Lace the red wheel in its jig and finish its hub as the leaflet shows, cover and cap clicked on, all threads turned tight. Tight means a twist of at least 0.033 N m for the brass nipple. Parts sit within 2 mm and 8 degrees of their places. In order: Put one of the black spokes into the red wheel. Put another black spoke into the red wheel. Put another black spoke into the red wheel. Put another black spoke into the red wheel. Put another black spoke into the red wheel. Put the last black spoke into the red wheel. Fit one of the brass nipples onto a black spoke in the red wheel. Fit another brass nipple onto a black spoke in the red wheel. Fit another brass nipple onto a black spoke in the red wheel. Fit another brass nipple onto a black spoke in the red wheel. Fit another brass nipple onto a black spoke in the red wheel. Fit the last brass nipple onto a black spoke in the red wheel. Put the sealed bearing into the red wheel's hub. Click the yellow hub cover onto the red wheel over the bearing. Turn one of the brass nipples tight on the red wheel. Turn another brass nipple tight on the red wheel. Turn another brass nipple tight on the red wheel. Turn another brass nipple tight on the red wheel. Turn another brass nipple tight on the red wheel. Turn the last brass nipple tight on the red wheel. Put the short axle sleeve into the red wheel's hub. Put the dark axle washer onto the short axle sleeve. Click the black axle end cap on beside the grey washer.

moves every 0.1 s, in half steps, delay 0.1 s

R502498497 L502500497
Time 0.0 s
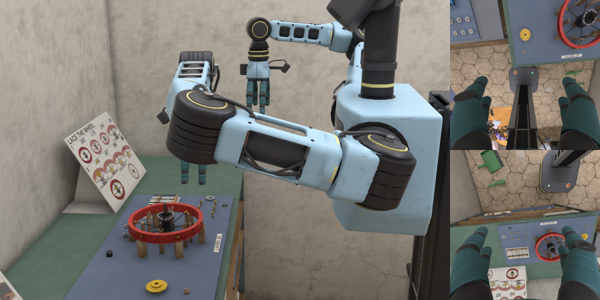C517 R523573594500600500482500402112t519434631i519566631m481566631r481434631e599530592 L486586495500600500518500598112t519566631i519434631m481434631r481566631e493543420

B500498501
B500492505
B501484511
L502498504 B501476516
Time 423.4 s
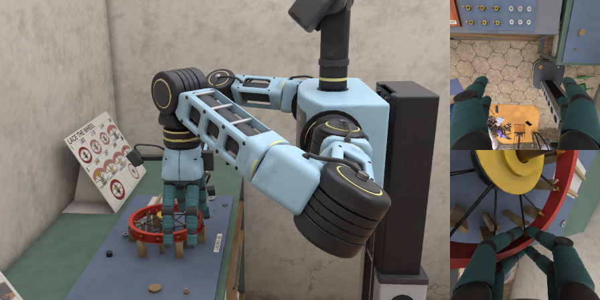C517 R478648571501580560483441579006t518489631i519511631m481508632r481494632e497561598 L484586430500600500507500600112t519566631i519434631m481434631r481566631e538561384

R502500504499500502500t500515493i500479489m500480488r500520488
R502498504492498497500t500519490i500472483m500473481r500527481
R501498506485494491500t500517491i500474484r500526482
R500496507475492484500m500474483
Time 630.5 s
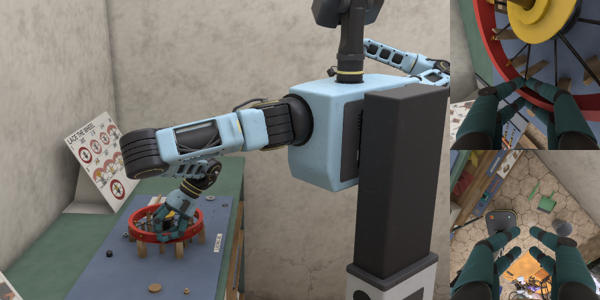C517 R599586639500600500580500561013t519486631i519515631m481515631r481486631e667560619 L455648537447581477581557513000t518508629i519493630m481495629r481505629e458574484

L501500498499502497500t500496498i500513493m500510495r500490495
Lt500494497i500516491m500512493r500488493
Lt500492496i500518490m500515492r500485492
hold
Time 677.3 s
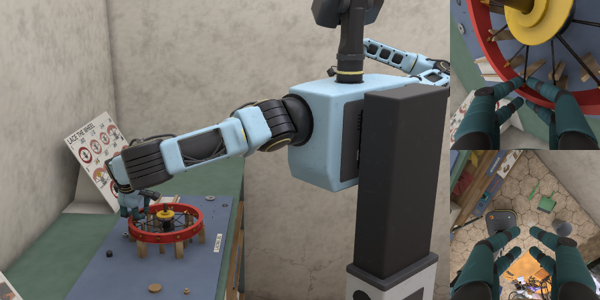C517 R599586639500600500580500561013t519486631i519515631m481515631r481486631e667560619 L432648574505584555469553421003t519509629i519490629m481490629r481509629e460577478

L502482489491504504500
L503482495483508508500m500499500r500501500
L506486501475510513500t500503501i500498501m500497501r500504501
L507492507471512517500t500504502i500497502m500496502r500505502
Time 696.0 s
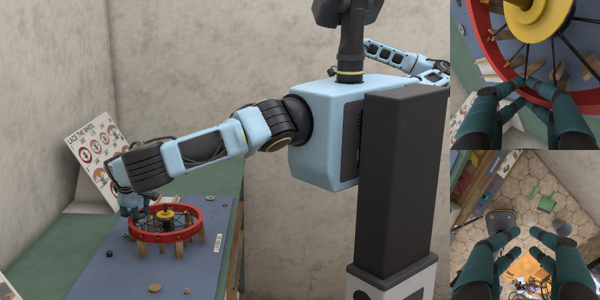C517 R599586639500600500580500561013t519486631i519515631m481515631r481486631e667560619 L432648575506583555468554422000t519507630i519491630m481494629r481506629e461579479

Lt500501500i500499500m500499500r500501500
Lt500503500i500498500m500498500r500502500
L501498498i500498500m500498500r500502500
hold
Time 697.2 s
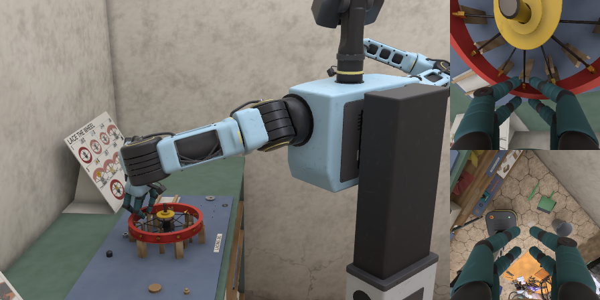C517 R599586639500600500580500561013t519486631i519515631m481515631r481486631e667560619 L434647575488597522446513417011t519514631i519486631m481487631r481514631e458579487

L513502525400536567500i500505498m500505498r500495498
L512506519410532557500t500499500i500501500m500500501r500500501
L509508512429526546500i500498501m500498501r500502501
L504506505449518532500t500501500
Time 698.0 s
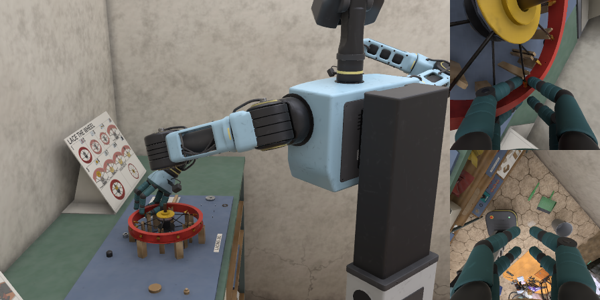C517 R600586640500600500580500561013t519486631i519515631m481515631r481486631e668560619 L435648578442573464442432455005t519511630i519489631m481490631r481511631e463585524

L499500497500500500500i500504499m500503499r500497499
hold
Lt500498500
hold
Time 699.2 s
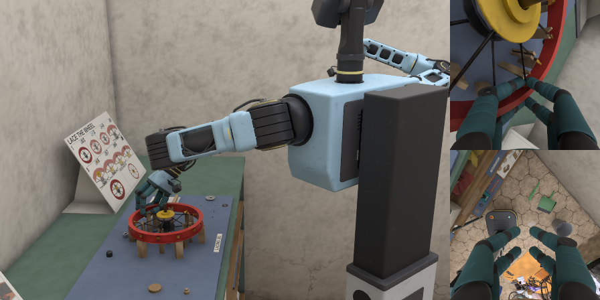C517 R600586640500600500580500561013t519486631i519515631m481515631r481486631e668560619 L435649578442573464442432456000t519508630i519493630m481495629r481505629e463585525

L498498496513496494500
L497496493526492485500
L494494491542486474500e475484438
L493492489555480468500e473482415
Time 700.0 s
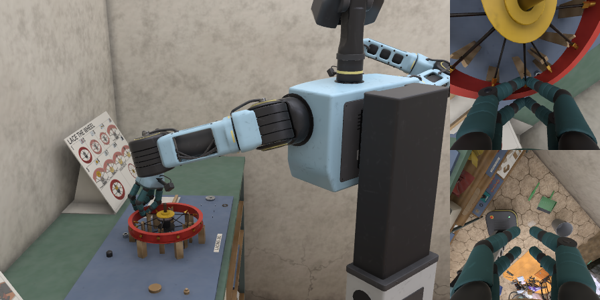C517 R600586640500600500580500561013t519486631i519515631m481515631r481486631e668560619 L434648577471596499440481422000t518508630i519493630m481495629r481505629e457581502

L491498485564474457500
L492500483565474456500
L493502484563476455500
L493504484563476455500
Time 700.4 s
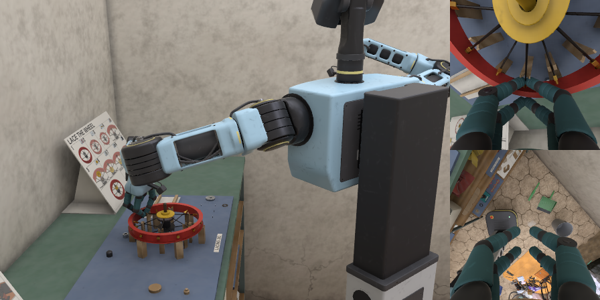C517 R599586640500600500580500561013t519486631i519515631m481515631r481486631e668560619 L433648576492595529451521415000t518508630i519493630m481495629r481505629e458580490

L493506484563476455500
L493508484561476455500
L494508487552480462500
L494506491540484470500
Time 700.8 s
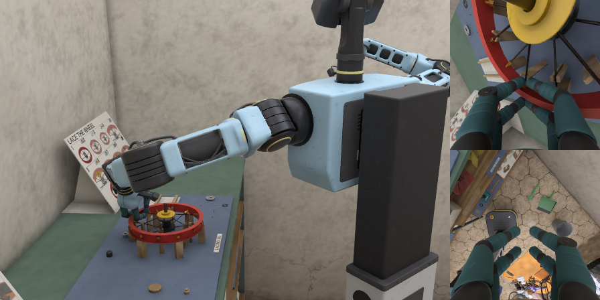C517 R599586639500600500580500561013t519486631i519515631m481515631r481486631e668560619 L432648575510579561474561425000t518508630i519493630m481495629r481505629e461579478

L494504494524490484500
L498502496509496494500
L501500498490504508500
L502498501477508519500
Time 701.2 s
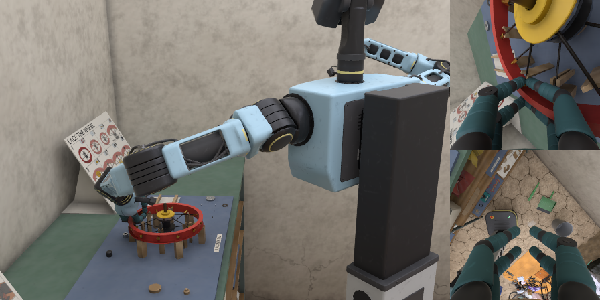C517 R600586639500600500580500561013t519486631i519515631m481515631r481486631e668560619 L432648574513570570484572432000t518508630i519493630m481495629r481505629e462580475

L503496502470512526500
L501494503470512526500
L502496501478508517500
L500498500
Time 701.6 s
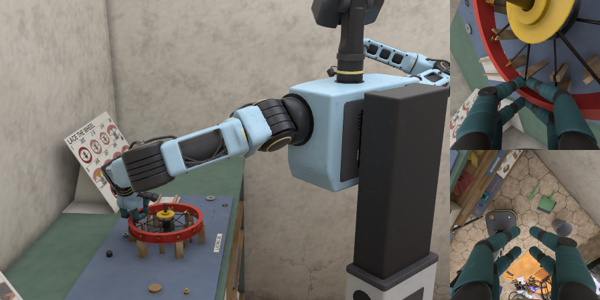C517 R599586640500600500580500561013t519486631i519515631m481515631r481486631e667560619 L432648575507582557470557423000t518508629i519493630m481495629r481505629e461579478

hold
hold
hold
Lt500487494i500521488m500519489r500481489
Lt500494497i500511495m500509495r500491495
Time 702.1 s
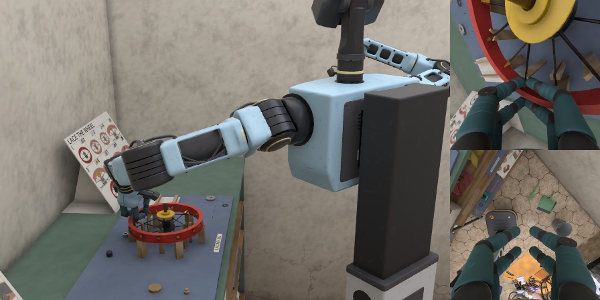C517 R600586640500600500580500561013t519486631i519515631m481515631r481486631e668560619 L432648575506584555469553421000t518508630i519493630m481495629r481505629e460579479

Lt500501500i500499500m500499500r500501500
Lt500502500i500498500m500498500r500502500
hold
L502496497494502506500
L505490496485506512500
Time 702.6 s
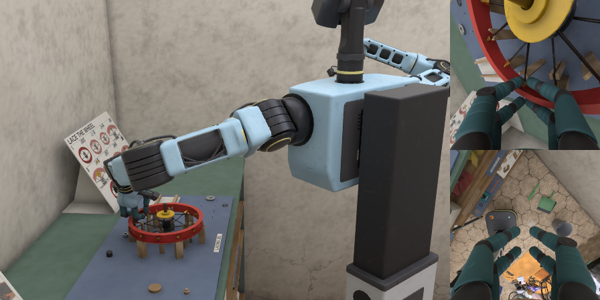C517 R599586639500600500580500561013t519486631i519515631m481515631r481486631e667560619 L432648575506584554469553421004t518510630i519490630m481492629r481508629e460578479

L509486501464516527500t500501500i500499499m500499500r500501500
L514484508443524542500
L514486516420532556500m500499500r500501500
L514490523407536567500t500500501i500500501m500498501r500502501e483516640
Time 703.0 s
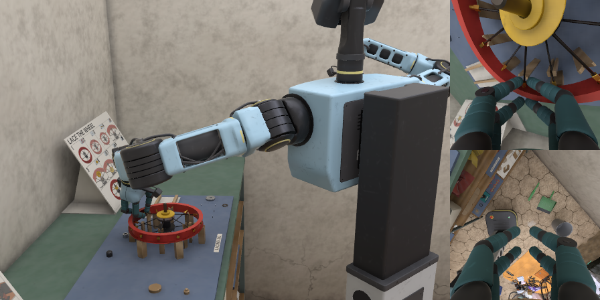C517 R599586639500600500580500561013t519486631i519515631m481515631r481486631e667560619 L433647574498592539456535417005t518510630i519489630m481492629r481508629e459578483

L513496525401538568500t500501501i500499501m500497501r500503501e494516666
L513502525400536567500e512516674
L512504519412532558500m500498501r500502501
L509506512428526547500t500501501m500498501r500502501
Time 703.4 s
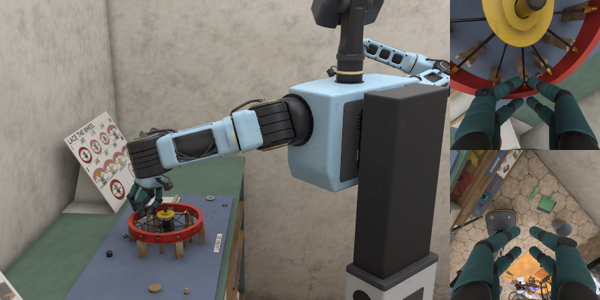C517 R599586640500600500580500561013t519486631i519515631m481515631r481486631e667560619 L434647577466593490437469428007t518511631i519488631m481490630r481511630e458581507

L503508507449518532500
L499508502467510519500t500499500r500500501
L498506499482506510500t500498499i500503499m500503499r500497499
Lt500497499i500504499m500505499r500494498
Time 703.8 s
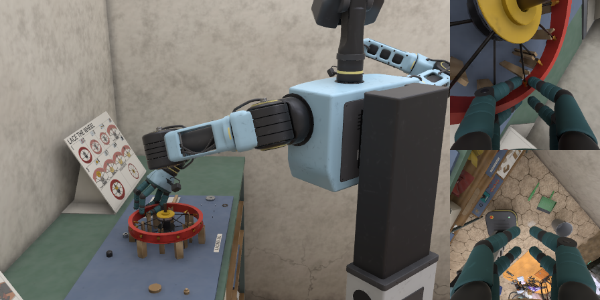C517 R600586640500600500580500561013t519486631i519515631m481515631r481486631e668560619 L435648578443574465441433454007t518511631i519488631m481488631r481512631e463584525

Li500504499
L499500497499500502500t500498499m500503499
Lt500498499i500503499m500502499
hold
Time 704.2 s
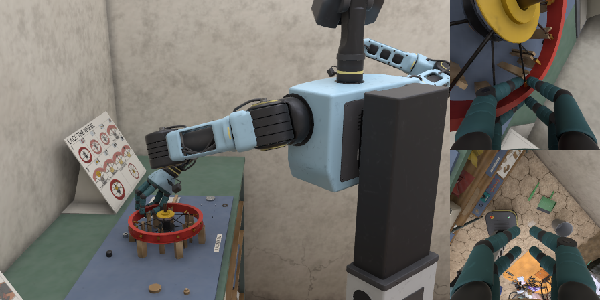C517 R600586640500600500580500561013t519486631i519515631m481515631r481486631e668560619 L435648578442573464442432456004t518510630i519490630m481492630r481507630e463584525

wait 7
Lt500499500i500501500
L501500498503500499500t500501500i500499500m500499500r500501500
L504496498507498497500
L505492496514496492500
L503488495528490485500t500502500i500498500m500498500r500502500
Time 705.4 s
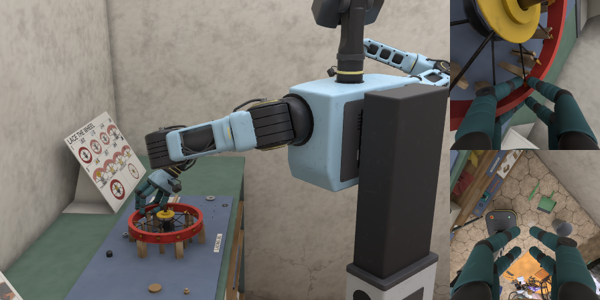C517 R600586640500600500580500561013t519486631i519515631m481515631r481486631e668560619 L435648578442574465442432455005t518511630i519489630m481492629r481508630e463584525

L500486493543486477500
L496486488554482470500m500497500r500504500
L492488486559480466500t500500501m500498501r500502501
L488492485560478464500m500498501r500502501
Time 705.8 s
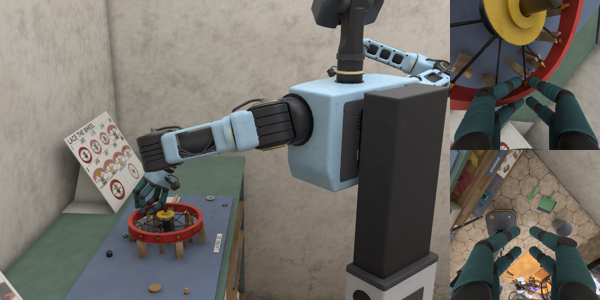C517 R600586640500600500580500561013t519486631i519515631m481515631r481486631e668560619 L435647578456588481438455435009t518513630i519488630m481490630r481510630e458582511

L488498485555478464500m500498501r500502501
L489502488547482470500i500500501
L491504492535486477500
L493506496524492484500t500501500
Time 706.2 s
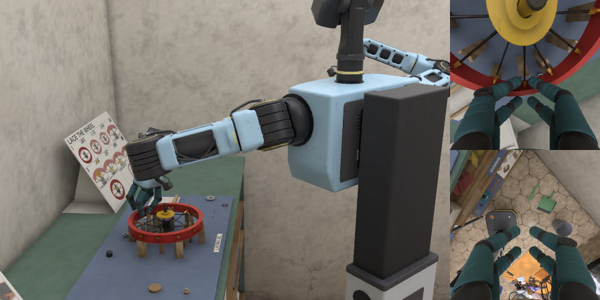C517 R599586639500600500580500561013t519486631i519515631m481515631r481486631e668560619 L434646576474596503441487420009t518512631i519487631m481488630r481512631e457581499

L495504497515496491500t500499500
L497502498508498495500t500496499i500505498m500504499r500496499
Lt500498500i500502500m500502501r500498501
L501500498t500497499i500506498m500504499r500496499
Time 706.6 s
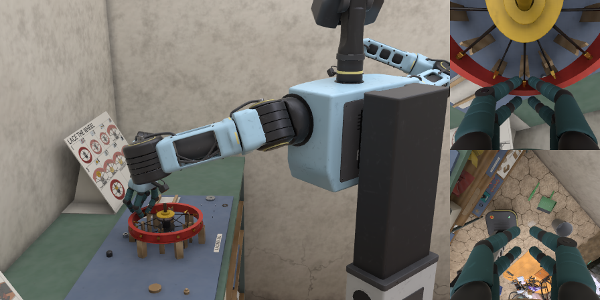C517 R599586640500600500580500561013t519486631i519515631m481515631r481486631e668560619 L433647576480597513444500417007t518511631i519488631m481488630r481512631e458581495

Lt500498499m500503499r500497499
Lt500501500i500500501m500500501r500500501
Li500499501m500499501r500501501
Lm500498501
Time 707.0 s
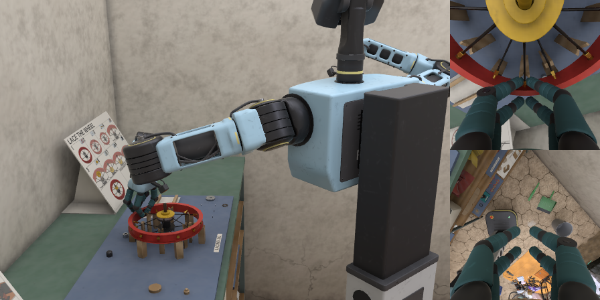C517 R599586640500600500580500561013t519486631i519515631m481515631r481486631e668560619 L433647576480597513444500417003t518509631i519490631m481491630r481509630e458581495

hold
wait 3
L503498499
hold
hold
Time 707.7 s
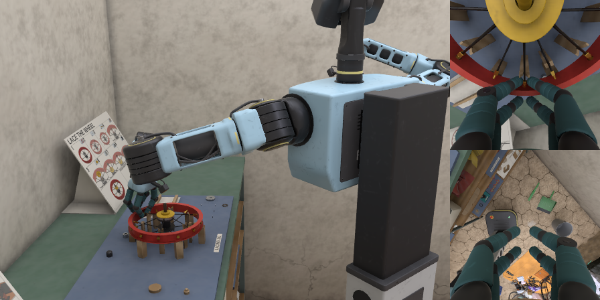C517 R599586640500600500580500561013t519486631i519515631m481515631r481486631e668560619 L433647576481597513444500417005t518511631i519489632m481490631r481510631e458581495

hold
Lt500495500i500506499m500505500r500495500
hold
Lt500495500i500506500m500505500r500495500
Lt500497498i500506497m500504498r500496498
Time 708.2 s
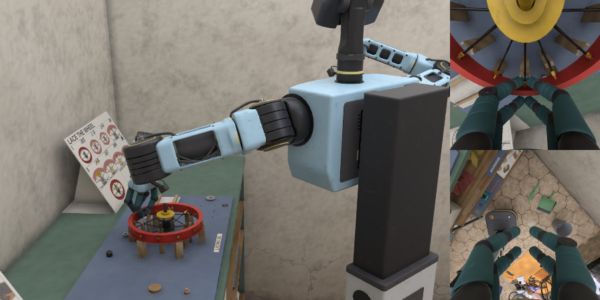C517 R599586639500600500580500561013t519486631i519515631m481515631r481486631e668560619 L433647576480597513444500417001t518508632i519491632m481493631r481507632e458581495

L501500498t500491495i500516492m500513493r500487493
Lt500485492i500524486m500521487r500478487
L501500498505498496500t500484491i500525485m500523486r500477486
L500498496515494491500t500484491i500525485r500477486
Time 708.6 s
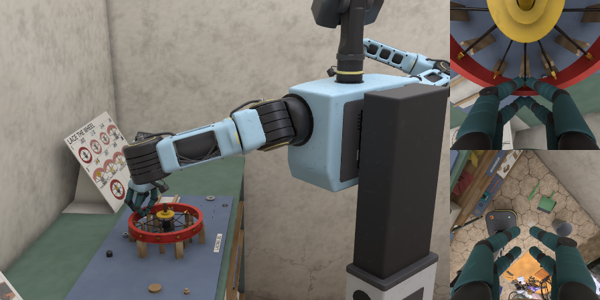C517 R599586640500600500580500561013t519486631i519515631m481515631r481486631e668560619 L433648577481597514444501417000t518507630i519493631m481495630r481505630e458581494

L501500491528490482500
L498500487541484471500t500484492
L497502486551480463500
L495502485556478459500
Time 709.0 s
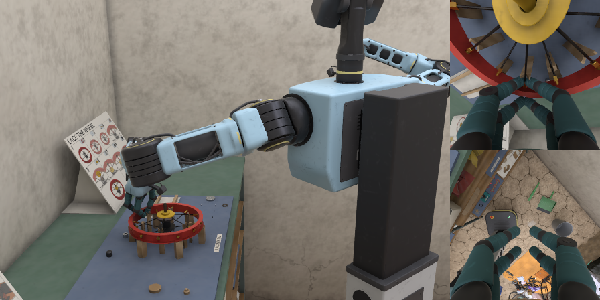C517 R599586640500600500580500561013t519486631i519515631m481515631r481486631e668560619 L433648576491595529451521416000t518507630i519493631m481495630r481505630e458580489

L496504488557478458500
L496506488557478458500
L496506488552480462500
L496504491543484468500
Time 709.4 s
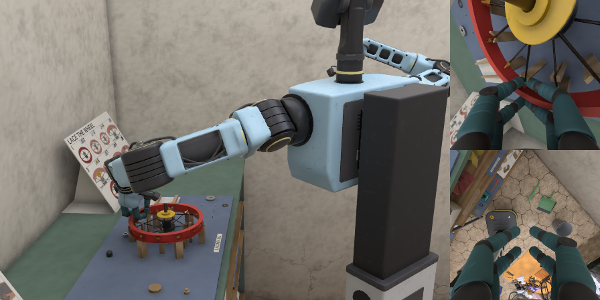C517 R599586639500600500580500561013t519486631i519515631m481515631r481486631e668560619 L433648575508581558471558424000t518507630i519493631m481495630r481505630e461579478

L497504493530488478500
L499502494
L501500498500500500500
L503498502485506512500
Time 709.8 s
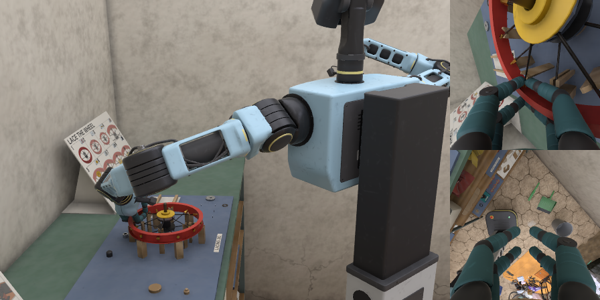C517 R599586639500600500580500561013t519486631i519515631m481515631r481486631e668560619 L432648574513569571484572433000t518507630i519493631m481495630r481505630e462580475

L505496503476510520500
L505494503470512526500
L503494502472510523500
hold
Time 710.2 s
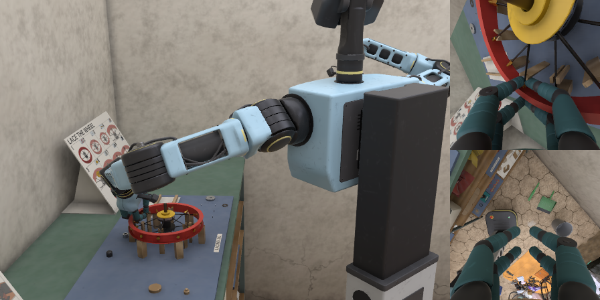C517 R599586639500600500580500561013t519486631i519515631m481515631r481486631e667560619 L432648574508580560472559425000t518507630i519492631m481495630r481505630e461579477

L500496500493502507500
hold
hold
hold
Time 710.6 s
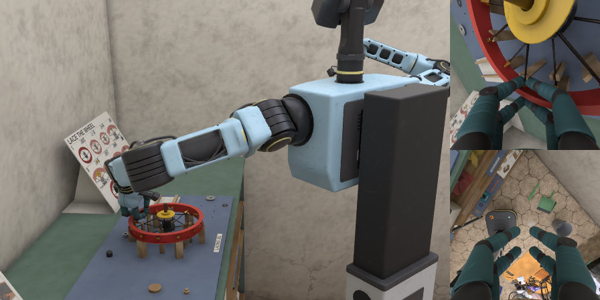C517 R599586639500600500580500561013t519486631i519515631m481515631r481486631e667560619 L432648575505583555468554422000t518507630i519492631m481495630r481505630e461579478

Lt500489494i499520489m500517490r500483490
Lt500496498i500507497m500506497r500494497
Lt500501500i500499500m500499500r500501500
Lt500503500i500497500m500497500r500503500
Lt500504500i500496500m500496500r500504500
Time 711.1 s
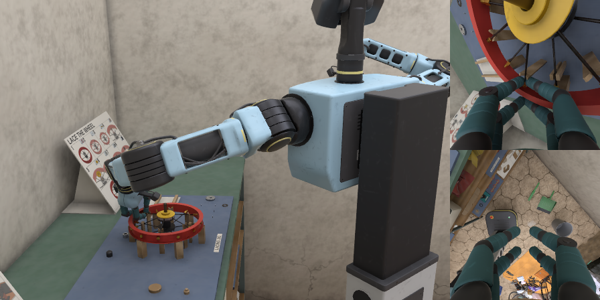C517 R599586639500600500580500561013t519486631i519515631m481515631r481486631e667560619 L432648575505583555468554422002t518509631i519491632m481493630r481506631e461579478

hold
Lt500501500r500504500
Lt500501500m500498500
L503498499497500501500
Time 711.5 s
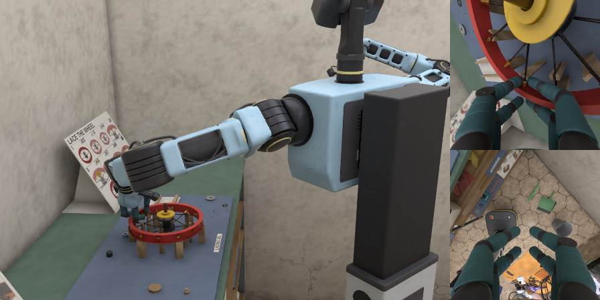C517 R599586639500600500580500561013t519486631i519515631m481515631r481486631e667560619 L432648575505583555468554422008t518512630i519488631m481490630r481510631e461579478

L504494498489504507500
L506488499478508517500t500502500i500498499m500497500r500502500
L510486504457518532500r500502500e486496541
L513486510433526548500i500498500
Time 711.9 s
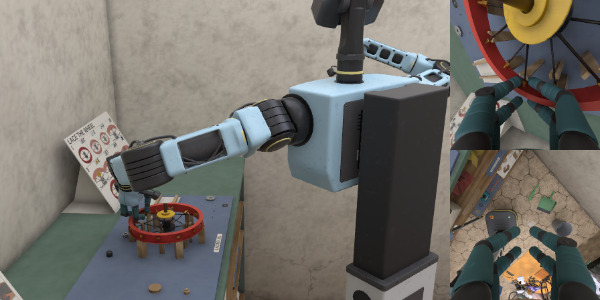C517 R599586639500600500580500561013t519486631i519515631m481515631r481486631e667560619 L433647574503586551464548420009t518513630i519487631m481488630r481512631e460578479

L513488520414534562500
L513492525403536569500t500501500i500500501
L513498525401536568500t500498500i500505499m500504499r500495499
L512504522403534565500t500499501i500502500m500501501r500499501
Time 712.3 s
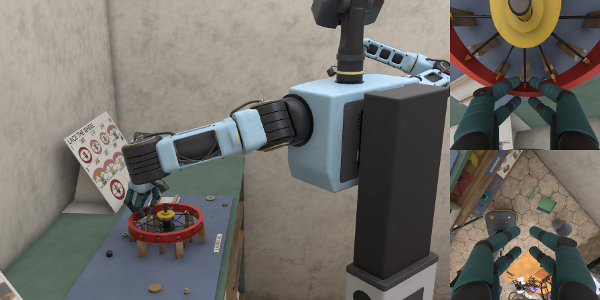C517 R599586639500600500580500561013t519486631i519515631m481515631r481486631e667560619 L434647576480597511442497419012t518514630i519485631m481486630r481514631e457580495

L509506515418528553500t500498500i500505498m500503499r500496499
L506508509434522542500t500501500i500499500m500498500r500501500
L502508504457514527500t501500500m500499500
L503506499473508516500t500499501i500498501m500499501
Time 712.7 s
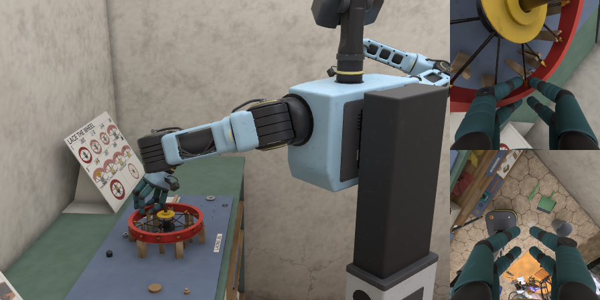C517 R600587640500600500580500561013t519486631i519515631m481515631r481486631e667560619 L435648578448581472439442446007t518513631i519489630m481488630r481511630e461584519

L501504498t500497499i500504499m500504499r500496499
L499502497
Lt500497499i500504499m500504499r500495499
hold
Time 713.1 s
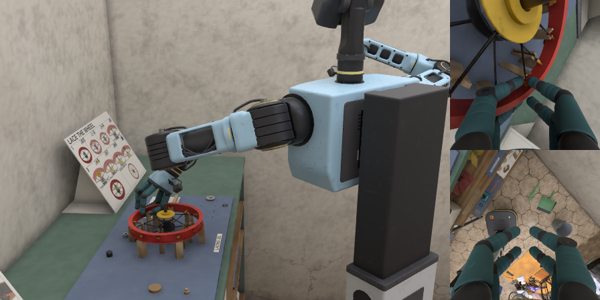C517 R600586640500600500580500561013t519486631i519515631m481515631r481486631e668560619 L435648579442573465442432455004t518511630i519491630m481490630r481509630e463585525

hold
Lm500502500r500498500
Li500503500
Lt500498499i500503499
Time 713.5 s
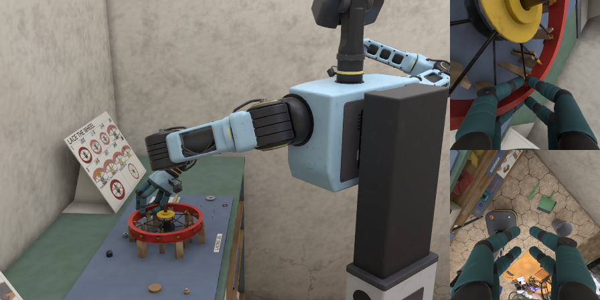C517 R600586640500600500580500561013t519486631i519515631m481515631r481486631e668560619 L435648579442573465442432455003t518510631i519491630m481492630r481507630e463585525

hold
Lt500497499r500498499
hold
hold
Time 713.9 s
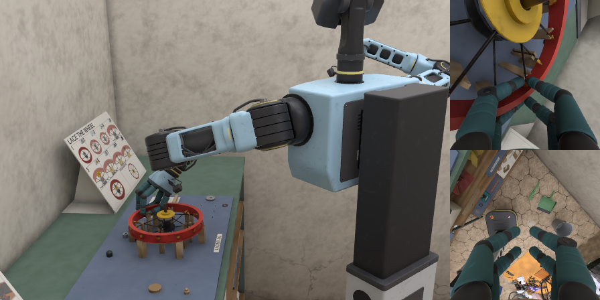C517 R600586640500600500580500561013t519486631i519515631m481515631r481486631e668560619 L435648578442573465442432455002t518510630i519492630m481492630r481506630e463585525

hold
hold
L499500497
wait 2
Lt500495498i500507497m500506497r500495497
Lt500494497i500510496m500508496r500492496
L499500494505498496500
